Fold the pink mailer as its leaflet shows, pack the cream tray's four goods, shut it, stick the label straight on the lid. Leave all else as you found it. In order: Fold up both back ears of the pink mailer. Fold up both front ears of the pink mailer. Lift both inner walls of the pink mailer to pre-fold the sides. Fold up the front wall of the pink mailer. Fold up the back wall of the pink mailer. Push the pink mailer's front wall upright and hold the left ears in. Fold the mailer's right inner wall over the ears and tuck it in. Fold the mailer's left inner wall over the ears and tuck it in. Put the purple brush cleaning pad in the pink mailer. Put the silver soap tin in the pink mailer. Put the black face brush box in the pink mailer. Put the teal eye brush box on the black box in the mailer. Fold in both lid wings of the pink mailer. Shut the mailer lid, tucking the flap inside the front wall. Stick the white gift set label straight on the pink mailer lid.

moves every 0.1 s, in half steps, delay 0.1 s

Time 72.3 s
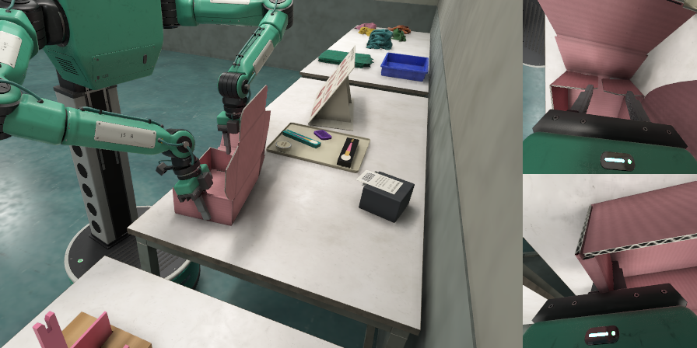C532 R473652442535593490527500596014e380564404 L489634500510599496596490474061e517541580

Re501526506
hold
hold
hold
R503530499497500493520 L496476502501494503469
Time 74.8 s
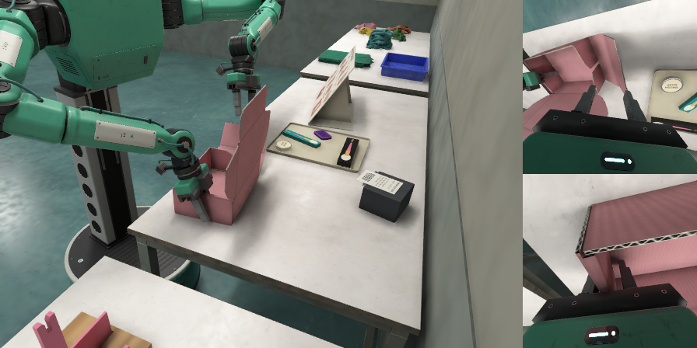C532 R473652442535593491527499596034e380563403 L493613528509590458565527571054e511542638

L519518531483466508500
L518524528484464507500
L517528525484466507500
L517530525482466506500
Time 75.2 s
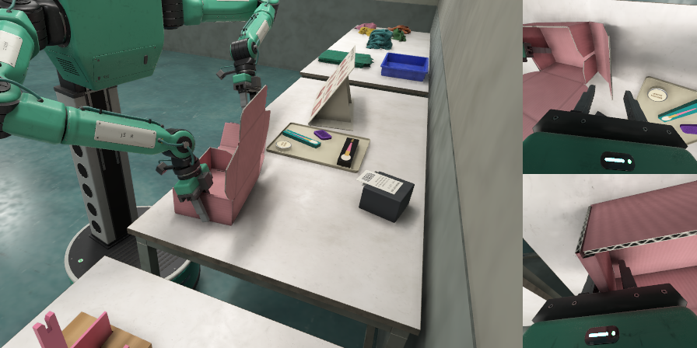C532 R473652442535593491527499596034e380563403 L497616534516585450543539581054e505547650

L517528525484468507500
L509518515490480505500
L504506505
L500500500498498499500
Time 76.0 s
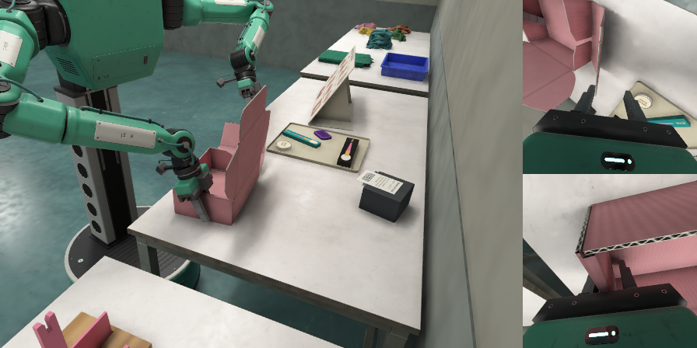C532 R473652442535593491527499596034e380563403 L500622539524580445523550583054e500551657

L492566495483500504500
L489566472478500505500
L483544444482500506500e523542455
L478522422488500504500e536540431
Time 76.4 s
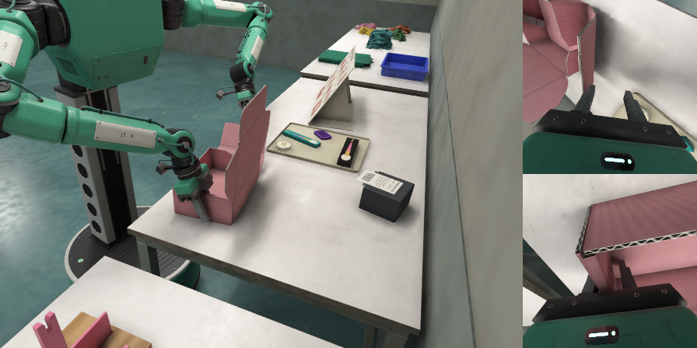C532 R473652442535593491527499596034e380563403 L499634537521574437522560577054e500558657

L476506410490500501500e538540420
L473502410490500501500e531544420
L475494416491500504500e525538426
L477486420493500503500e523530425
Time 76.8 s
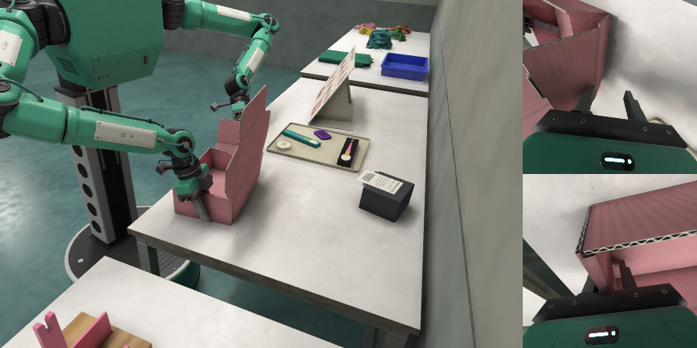C532 R473652442535593491527499596034e380563403 L494637520520569431520566572054e507566642

L480480426507500497500e531508409
L482476430521500492500e538486387
L484480443531500491500e536470378
L484490454539500491500
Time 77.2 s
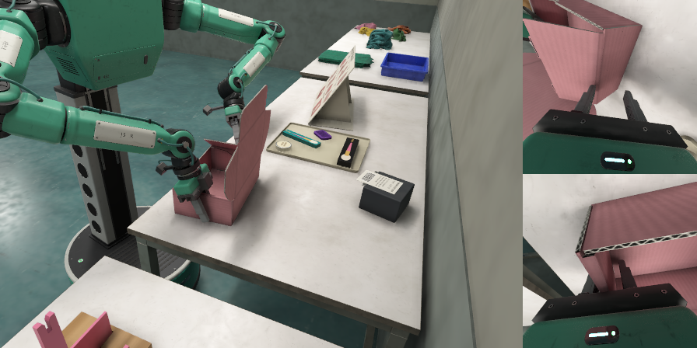C532 R473651442535593491527499596034e380563403 L490633505521572434521563575054e513569624

L489502469542500489500
L493512481542500489500
L496524488540500489500
L498534492540500489500e498482402
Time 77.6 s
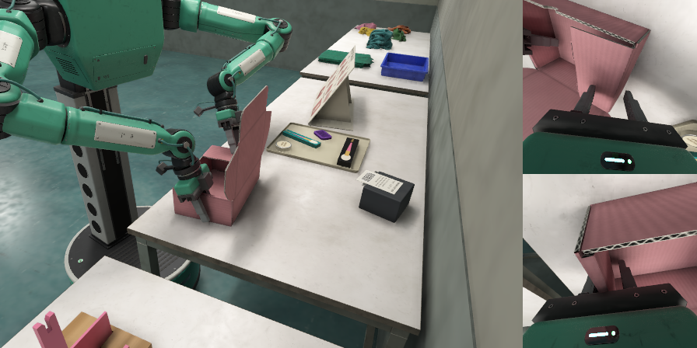C532 R473652442535593491527499596034e380563403 L488633498527586456524538589054e517563600

L499546494540500489500
L499552497540500489493
L502546508531500491500
R500512500 L504530517522500495486
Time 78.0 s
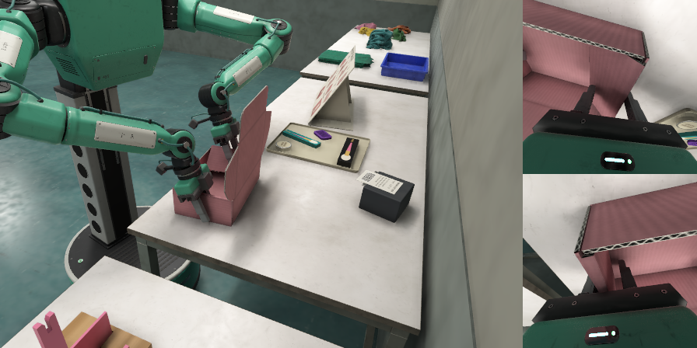C532 R473652442535593491527499596034e380563403 L487642496534592481526510596050e516561581

R502478501 L506516520511500497500
R501436503e491468492 L506504518503500499488
R496404502e486452489 L502496515
R486398508e480448487 L501494510500500500490
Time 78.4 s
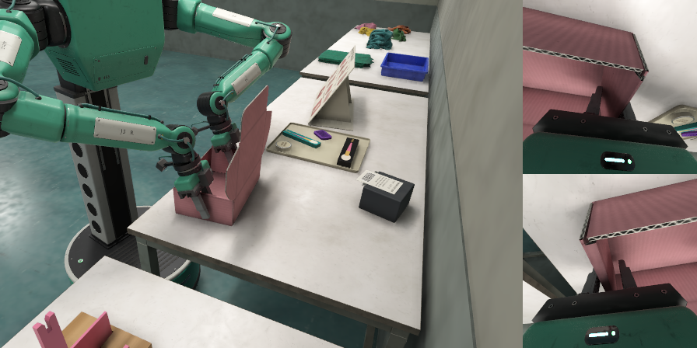C532 R473646442535593491527499596034e379560402 L488646499536593490527500596025e515562579

R461414513 L499496506500500500490
R444432517498498499500 L499498502500500500491
R457464513
R482486506
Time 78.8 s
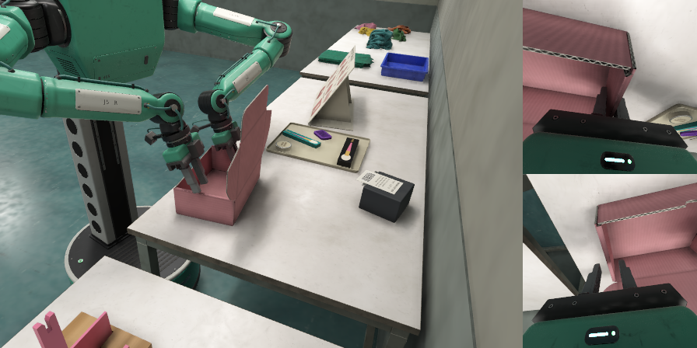C532 R466628444536593490527500596034e372551399 L489645500536593490527501596011e515562580

hold
hold
L499498502501500498496
R498498503 L496498502501500498509
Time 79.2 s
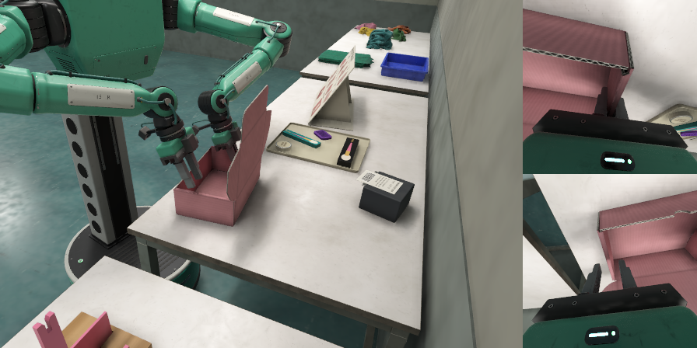C532 R464627444536593490527500596034e370550399 L489645500536593490527500596009e515562580

hold
R498498503
hold
R499498502
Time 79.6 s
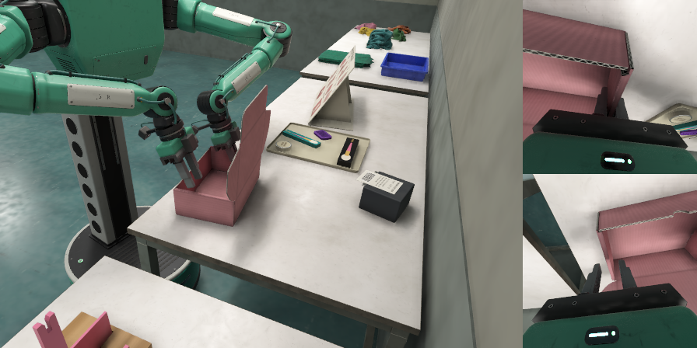C532 R464626445536593490527500596034e370550399 L488645500536593490527500596010e515562579

L499498502
hold
hold
L499514502
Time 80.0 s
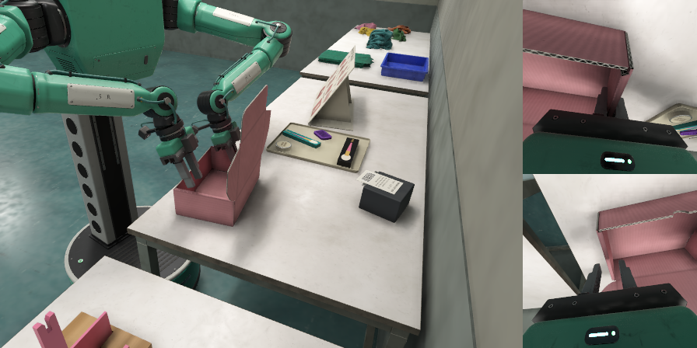C532 R464626445536593490527500596034e370550399 L488645500536593490527500596009e515562579

L499536502
L498546503
L499546502
L499538502
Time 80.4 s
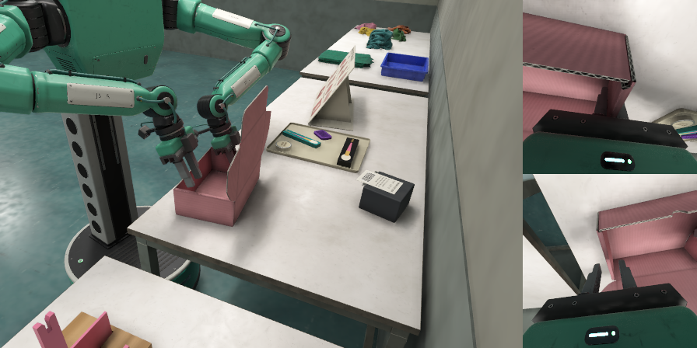C532 R464626445536593490527500596034e370550399 L488649500537592490527500596010e514565579

L501542503
L502542501499500494500
L503540502
L503540502e493518489
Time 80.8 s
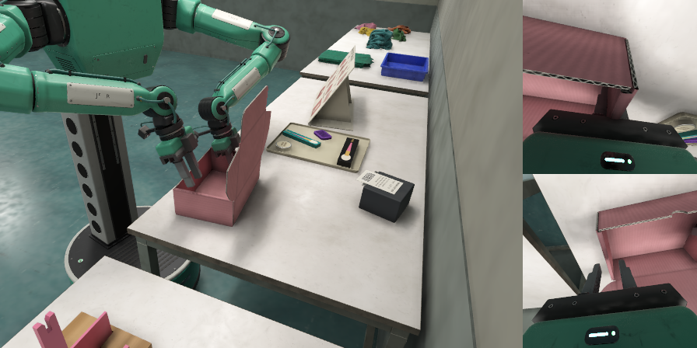C532 R464626445537593490527500596034e371550399 L488651500534593490526500596010e514566579

L503542502498500492504
hold
hold
L505542503
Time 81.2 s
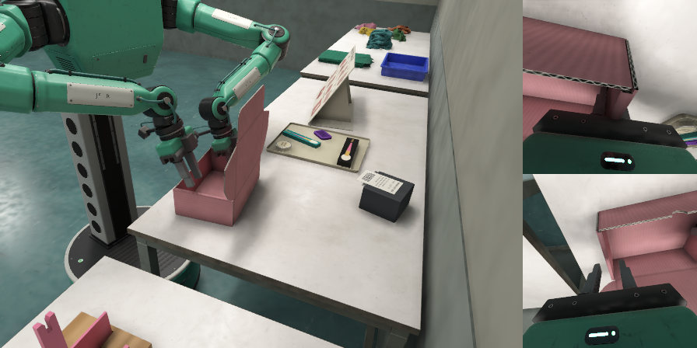C532 R464626445537593490527500596034e371550399 L487651500533594489527502596014e514566580

hold
hold
hold
R463484479501496503492 L504496505501498487514
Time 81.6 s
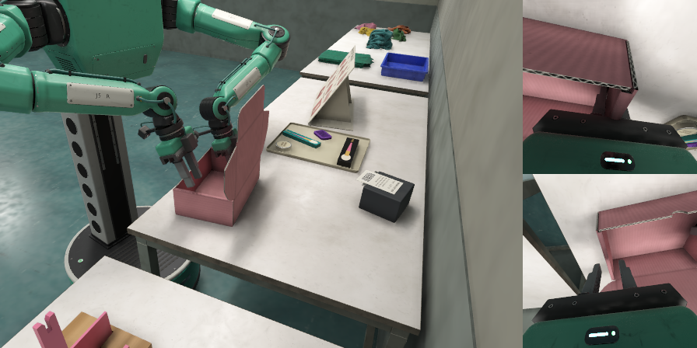C532 R464626445536593490527500596034e371550399 L487651500532594489527502596014e515566580

R425468458501494506500 L500450504e504474490
R402456449501492506500 L496406502e509446494
R399456454500490504500 L488384504e511436502
R401456455500490504500 L496392518500504496500e509438515
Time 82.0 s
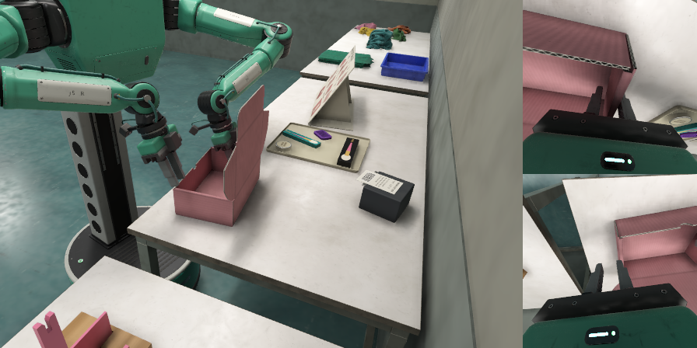C532 R452622437534594492523500597026e355547396 L487643500535593490526500597028e516561580

R405460452501492506500 L504414535501508498500e512446541
R407462452500492507500 L521448565502514501500e512460576
R407462452500492507500 L532476588502520504537e509472610
R405460452500492507500 L545492599504522505500
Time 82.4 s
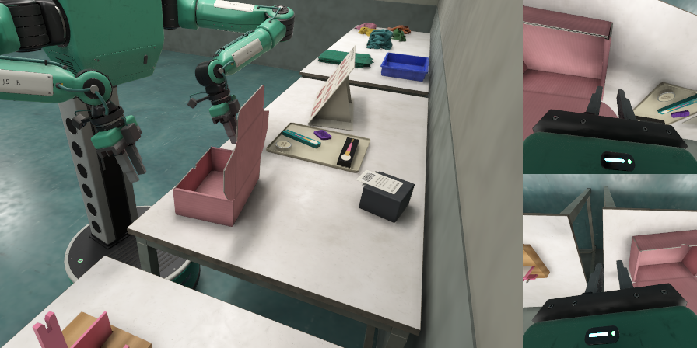C532 R432613427531595495517500599026e329543398 L488625507536592488532500595028e518549589

R404460454500492507500 L554500595504522505500
R403460451500492507500 L566506586502524504500
R411464454501492506500 L577510576502524504500e480486619
R445478471 L585512572505524503500e476486607
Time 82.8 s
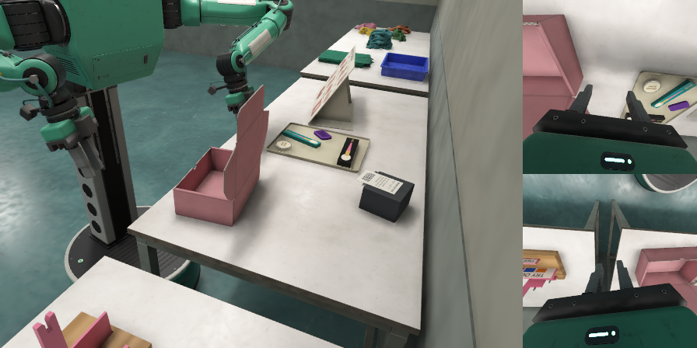C532 R412605417527596497510500599026e305543406 L499624526531594485547499588065e517546617

R480492490501498503500e489502507 L586514570505522503500e472490594
Re507502497 L588516571504522505500e469494587
R502500501499500502500 L586516570504524505500
L584512569502524504500
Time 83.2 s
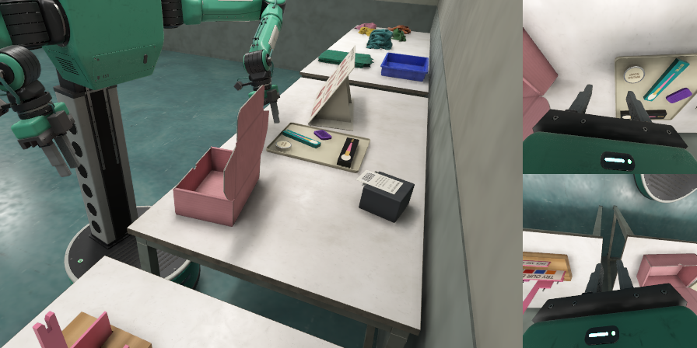C532 R405602413526597498508499600026e298545410 L517627541525595483561498579065e511544638

L583512568503524502500
L584512569505524503500
L586514570504524505500e481498531
L586514570504524505500e485498524
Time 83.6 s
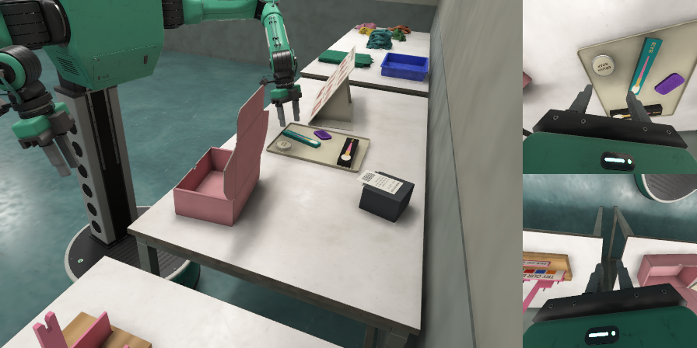C532 R405602413526597498508500600026e298545410 L535630555520596481574498567065e505544650

Re504498498 L584512569503524502500e490500515
L583512568503524502500
L584510569503524502500
L584512569504524505500
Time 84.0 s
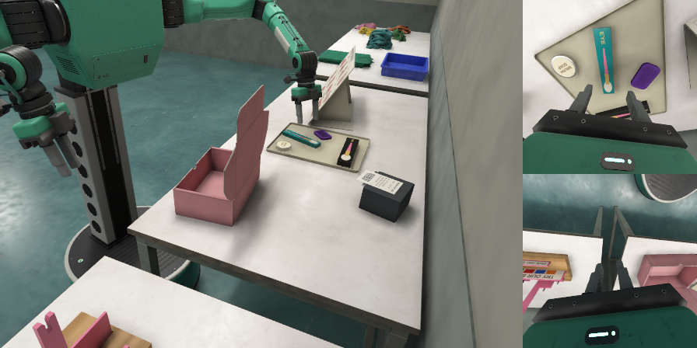C532 R405602413526597498508500600026e298544410 L553633569513597480584499554065e502544655

L577512565504524505500
L548506540
L517500515501506498500
hold
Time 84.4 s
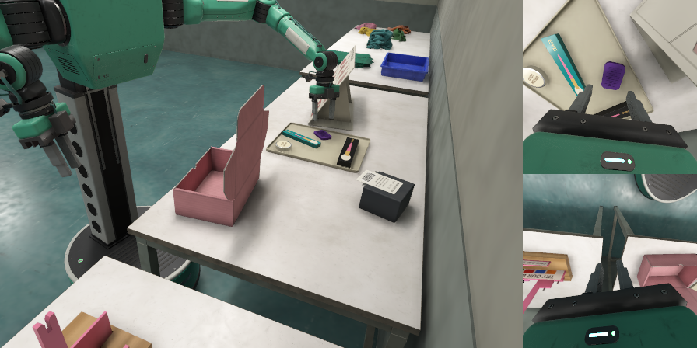C532 R406602413526597498508500600026e298544410 L569635581507598481591501541065e503546653

hold
hold
hold
R500500500
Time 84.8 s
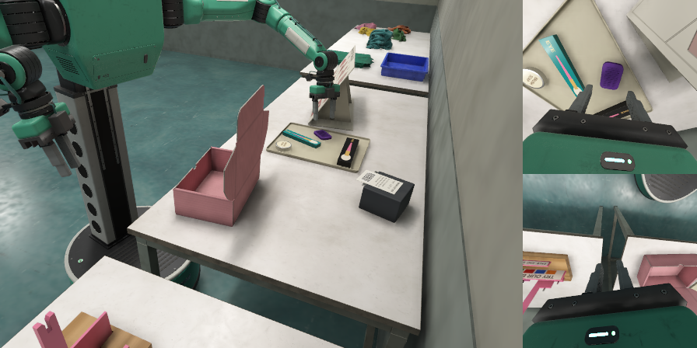C532 R405602413526597498508500600026e298544410 L569635581508598481592500540065e503546653

R499500497
hold
hold
hold
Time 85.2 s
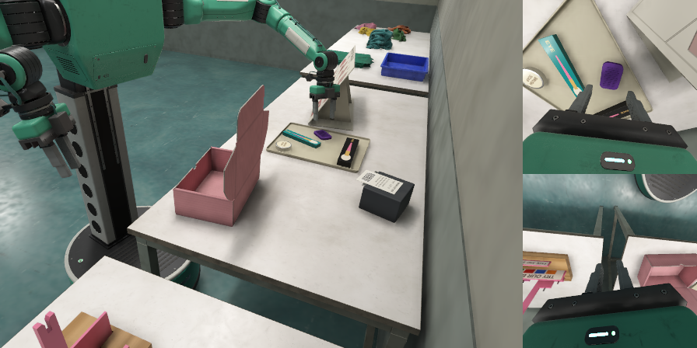C532 R406602412526597498508500600026e298544410 L569635581508598481592500540065e503546653

L501544498500500500503e514508478
L502582497500502500497e519520465
L502582497500502500497
L501550498500502500497
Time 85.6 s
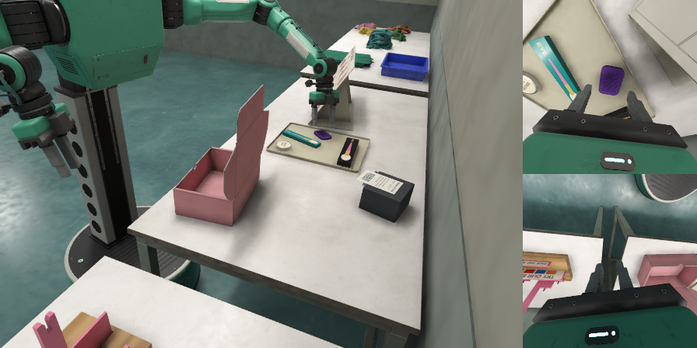C532 R405602413526597498508500600026e298544410 L569643580508598481592500540063e505548650

L497526501
L496512502
L497506501500500500497
hold
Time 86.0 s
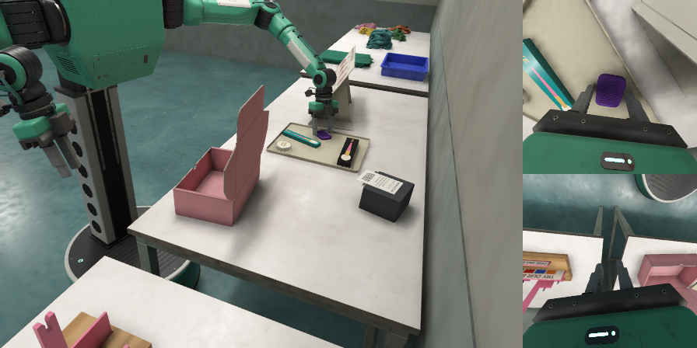C532 R406602413526597498508500600026e298544410 L569651580508598481592500539060e506551647

L500500500500500500497
hold
L497498501498500499497
hold
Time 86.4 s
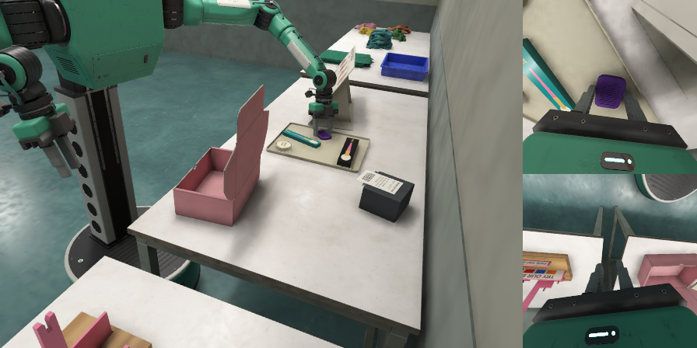C532 R406602412526597498508500600026e298544410 L570652580507598481592501539054e507552647

L497498501501500498497
hold
L499498502500500500500
L499500502
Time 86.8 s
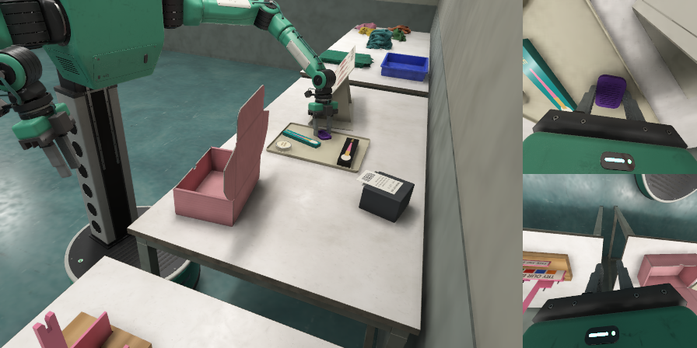C532 R406602413526597498508500600026e298544410 L569652580508598481592500539050e506551647

hold
L497494501
L497466501
L497432498
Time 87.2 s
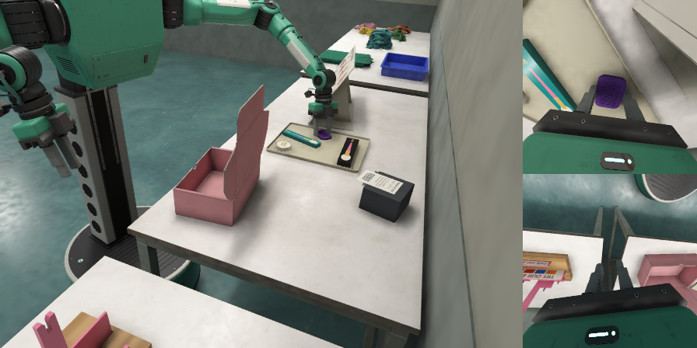C532 R406602413526597498508500600026e298544410 L569652580508598481592500539050e506551647

L487414490500496500500
Re504502498 L471416479500494500500e490468520
L444440461500490500500e494476513
L423466442500484500500e496486502
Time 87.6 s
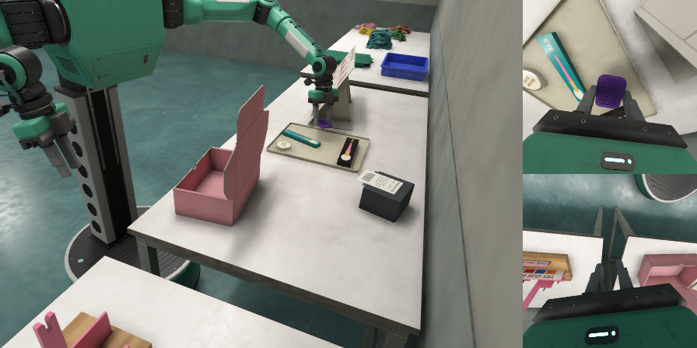C532 R406602413526597498508500600026e298544410 L567637578509598481591500541050e504546652

L407482433500482500500e503492495
L405484429500482500500e507492488
L405486429500482500500e513492480
L407486430500482500500e518492467
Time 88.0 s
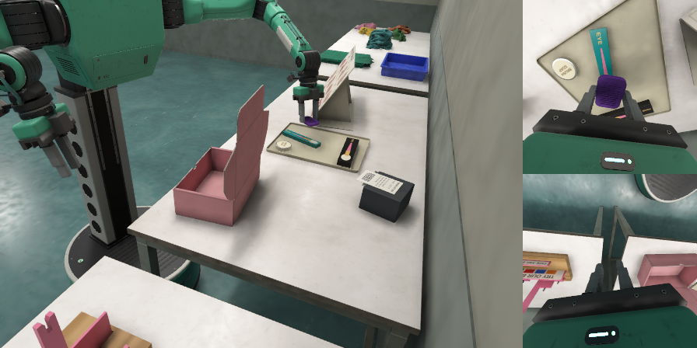C532 R406602412526597498508500600026e298545410 L549631565511598482586500552050e504543652

L407486430499480502500e522492462
L406486432499480502500e524494454
L404484431500482500500e528494444
L404486431500482500500e530498434
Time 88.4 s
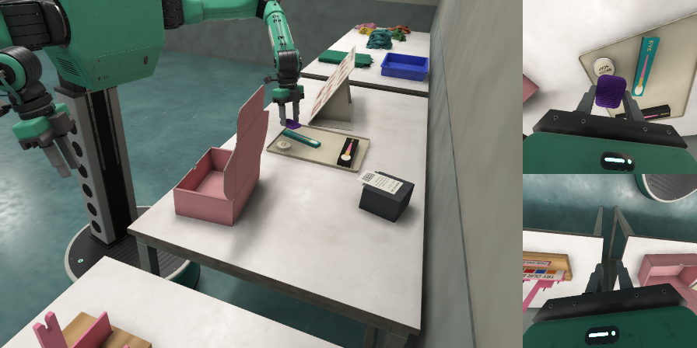C532 R406602412526597498508500600026e298545410 L530629551513598484578500563050e508542645

L405486429500480500500e531500427
L407486430499480502500e530498417
L411486428497482501500e528496409
L416488424498482499500e526500394
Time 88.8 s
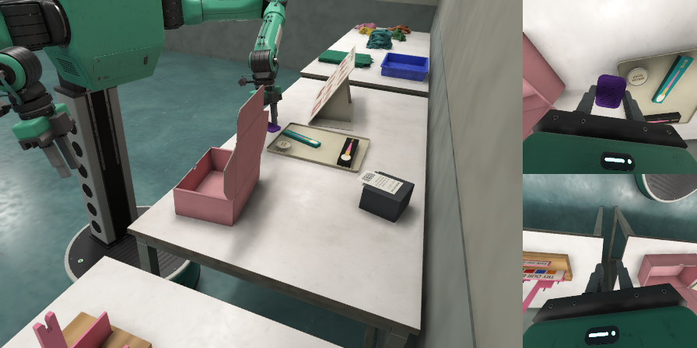C532 R406602412526597498508500600026e298545410 L510626536515598486569500573050e514541631

Re504498498 L426492418500482500500e521504383
L435492412500482500500e516502376
L445496407499482502500
L454500400499482502500
